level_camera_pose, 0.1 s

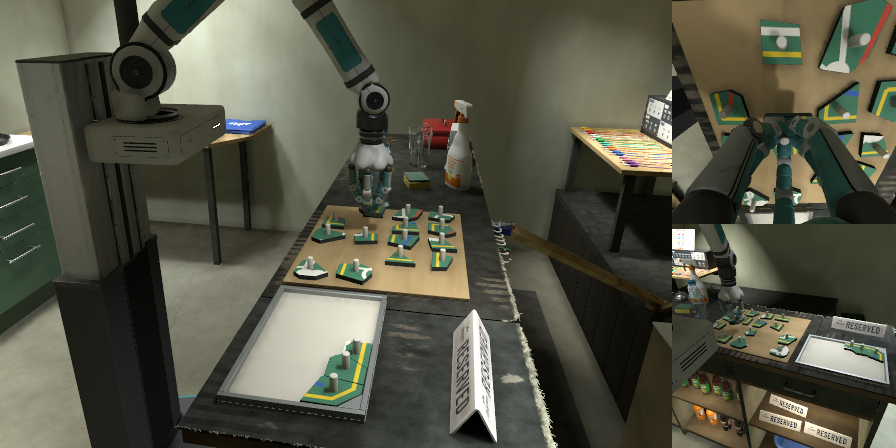R 86 423 1189, 0 100 0, 40 0 -92, 8, tips 0 -11 147, 11 -3 146, 7 10 147, -7 10 147, -11 -4 147. Base. Camera 505, 0 38 93, 100 0 0
R521606547500600500540500408008t500500500i500500500m500500500r500500500l500500500 B500500500

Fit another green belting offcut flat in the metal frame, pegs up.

R520602536500600500540500408000t500509495i489504493m492489493r508489492l513504492
